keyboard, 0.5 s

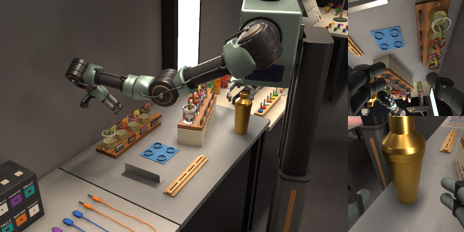R 336 827 1697, -5 42 -91, -100 0 5, 91, tips 0 -55 145, 12 53 147, -12 53 147. L -243 670 1300, 34 81 48, -72 -10 69, 52, tips 0 35 146, 12 -34 147, -12 -34 146. Base. Camera 970, 0 48 88, 100 0 0

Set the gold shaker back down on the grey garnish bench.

R> d1 r2 w6
